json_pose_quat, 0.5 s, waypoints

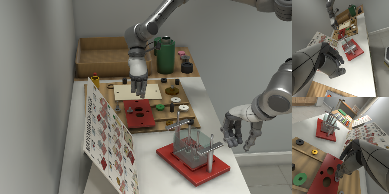R 604 -452 119, 1 1 -100, 52 85 2, 7, tips 17 34 122, 19 68 123, 6 47 80, -11 44 72. L 653 115 248, 0 1 -100, -6 100 1, 14, tips 16 -35 134, 25 -66 135, 6 -66 135, -11 -66 131. Base. Camera 1401 765 925, -49 -72 -49, -83 56 0
{"right": {"position": [0.604, -0.452, 0.119], "rotation": [0.005, 0.271, 0.962, 0.009], "gripper": 0.007, "thumb": [0.017, 0.034, 0.122], "index": [0.019, 0.068, 0.123], "middle": [0.006, 0.047, 0.080], "ring": [-0.011, 0.044, 0.072]}, "left": {"position": [0.653, 0.115, 0.248], "rotation": [0.002, -0.028, 1.000, 0.003], "gripper": 0.014, "thumb": [0.016, -0.035, 0.134], "index": [0.025, -0.066, 0.135], "middle": [0.006, -0.066, 0.135], "ring": [-0.011, -0.066, 0.131]}, "base": [0.000, 0.000, 0.000]}

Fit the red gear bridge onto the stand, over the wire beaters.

{"right": {"position": [0.603, -0.480, 0.071], "rotation": [0.002, 0.223, 0.975, 0.008], "index": [0.018, 0.068, 0.124], "middle": [0.006, 0.047, 0.081]}, "left": {"position": [0.654, 0.115, 0.248], "rotation": [-0.001, -0.032, 1.000, 0.001], "thumb": [0.016, -0.036, 0.134], "index": [0.025, -0.066, 0.136], "middle": [0.006, -0.065, 0.135]}, "base": [0.000, 0.000, 0.001]}
